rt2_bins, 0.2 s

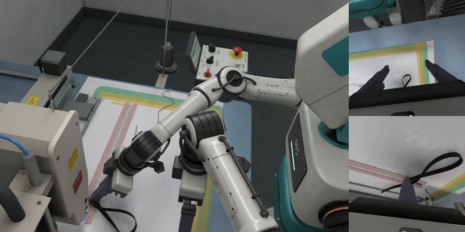R 653 113 21, 52 11 -85, -21 98 0, 0. L 394 197 184, 0 0 -100, 0 100 0, 128. Camera 405 624 866, 7 -73 -68, -98 -17 8

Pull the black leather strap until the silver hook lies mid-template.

0 120 125 131 128 128 128 255 128 128 128 128 128 128 0
